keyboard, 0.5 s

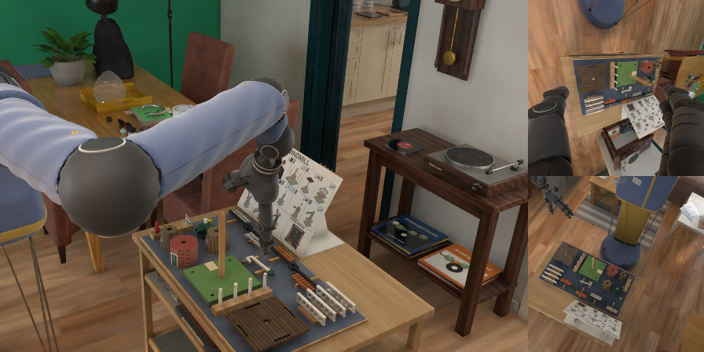R -10 672 1173, -18 88 44, -45 -47 76, 152, tips 0 -92 177, 15 90 178, -15 90 178. Base. Camera 1126, 2 44 90, 100 -4 0

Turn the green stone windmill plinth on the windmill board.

> a17 f10 w20 i3 q2 j1
